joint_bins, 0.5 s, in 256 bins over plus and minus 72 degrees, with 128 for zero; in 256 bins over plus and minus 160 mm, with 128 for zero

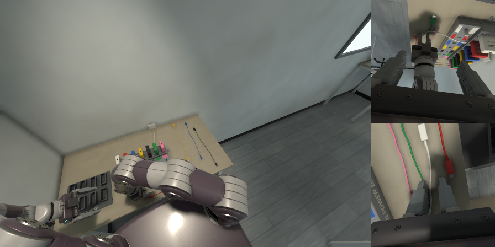R joints -53 73 17 69 -15 34 -20, 324 107 14, -1 -25 -97, -100 6 -1, 24. L joints 49 32 41 94 -135 -52 3, 321 302 193, 15 -67 -73, 99 8 13, 94. Torso joints 844. Base. Camera 14 -27 911, 61 -26 -75, -39 -92 0

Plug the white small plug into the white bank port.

128 111 132 142 127 126 129 64 128 128 128 128 128 128 128 255 128 128 128 128
